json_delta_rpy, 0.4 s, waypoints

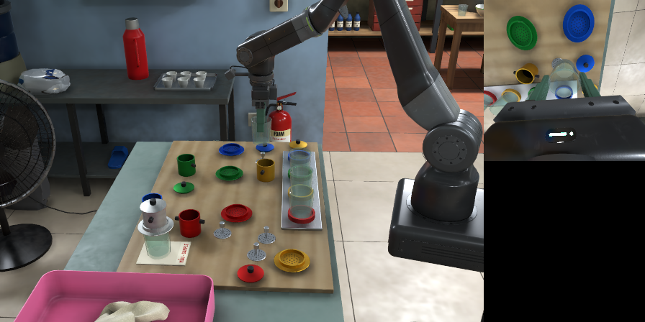R 567 -137 129, 0 0 -100, 25 -97 0, 59. Base. Camera 151 1195 748, 30 -83 -47, -95 -33 -2

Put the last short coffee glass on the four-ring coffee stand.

{"arm": {"position": {"x": -93.7, "y": -14.9, "z": -7.2}, "rotation": {"roll": 0.0, "pitch": 0.3, "yaw": 0.0}, "grip": 0.45}, "base": {"forward": -0.1, "left": 0.1, "turn_left": 0.0}}
